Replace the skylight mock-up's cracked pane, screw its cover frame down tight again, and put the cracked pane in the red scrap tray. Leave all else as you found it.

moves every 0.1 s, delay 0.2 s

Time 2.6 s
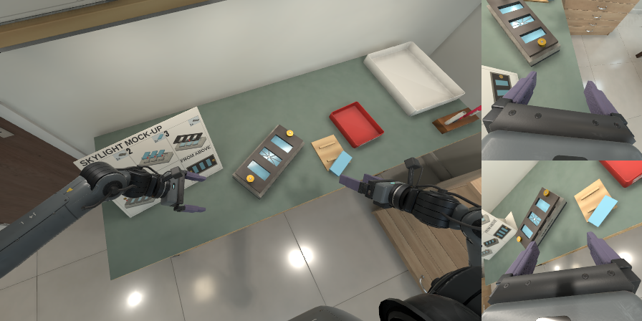C567 R592662301464573558593534514094e619629190 L471673290573568502506496400094e386594228

hold
R500498500 L500498500
R500493500e500493500 L500493500e500493500
R500486500e499485500 L500485500e500485500
R500480500e500480500 L500479501e500480500
R500475500e503478501 L500476500e499478500
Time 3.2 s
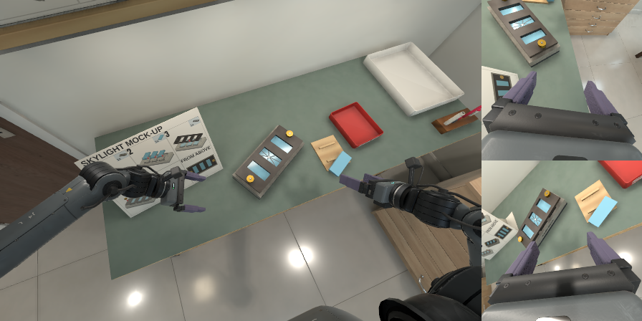C567 R592659301464573558593534515094e619627190 L471670290573568502506496400094e386591228

R500475500e503478501 L500476500e499478500
R500479500e501479500 L500479500e500479500
R500481500e500480500 L500481500e500481500
R500481500e499481500 L500481500e500481500
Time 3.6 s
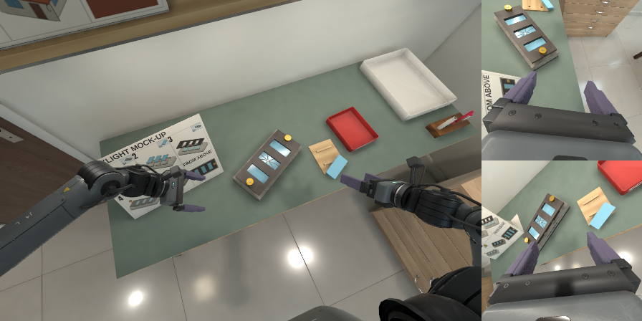C566 R590654301465573558593534513094e617623190 L469665292573568501505496400094e383587231

R500479500e500480500 L500479500e500480500
R500480500e500480500 L500480500e500480500
R500482500e499481500 L500481500e500480500
R500482500e499481500 L500482500e500481500
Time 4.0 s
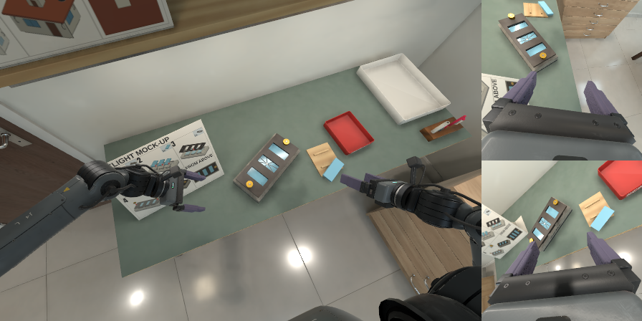C567 R592655303464573558593534515094e621625193 L471666293573568502506496400094e387590230

R500481500e500480500 L500481500e500481500
R500484500e498482499 L501484500e501482501
R500490500e496487499 L500490500e502487501
hold
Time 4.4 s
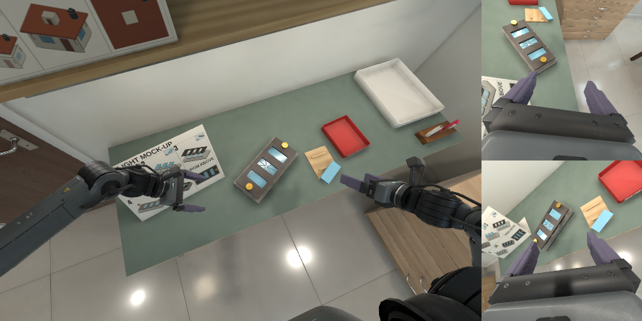C567 R590656303464573557593534515094e618624193 L469667292573568502506496400094e384589230

R500500500
hold
hold
hold
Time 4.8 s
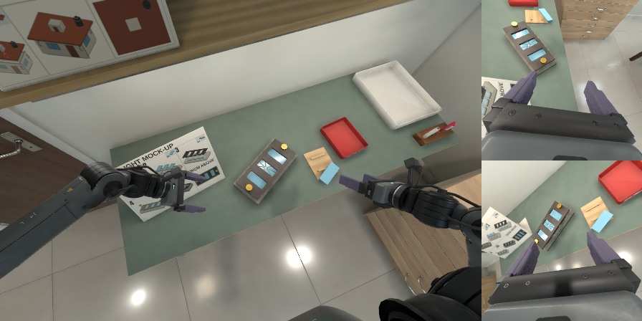C567 R588654300465573558593534513094e613621189 L467665292573568501504496400094e381586231

B500499501
B500494503
B499486508
B499477513
B499469517
